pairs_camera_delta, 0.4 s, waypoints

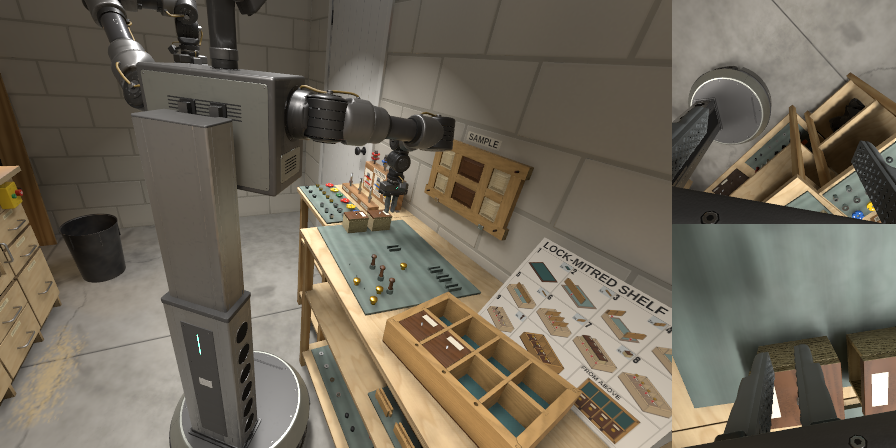R 225 -60 1291, -9 88 46, -92 10 -37, 17. L -554 -525 1205, -9 88 46, 59 -33 74, 110. Base. Camera 1519, 8 -88 -47

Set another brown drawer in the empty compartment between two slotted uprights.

R: position x=-26 y=-16 z=+59 rotation rx=+0.1 ry=+2.9 rz=+1.2 | L: position x=+0 y=+0 z=+0 | base forward=+0 left=+0 turn_left=+0.0
